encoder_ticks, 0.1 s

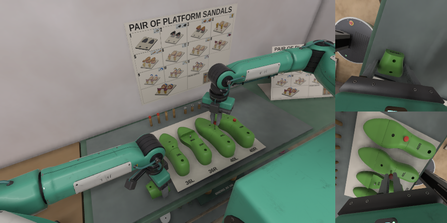R joints 93 36 -92 117 -88 89 -42, 487 -107 129, 0 -1 -100, -84 -54 0, 12. L joints 90 53 -108 134 -103 77 6, 397 203 24, 0 0 -100, 97 23 0, 72. Torso joints 587. Base. Camera 84 257 614, 73 -28 -62, -42 -90 -8
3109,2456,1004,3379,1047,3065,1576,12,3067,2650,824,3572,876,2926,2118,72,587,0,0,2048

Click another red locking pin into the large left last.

3100,2456,998,3379,1036,3059,1576,0,3067,2649,824,3571,877,2927,2117,63,587,0,0,2048
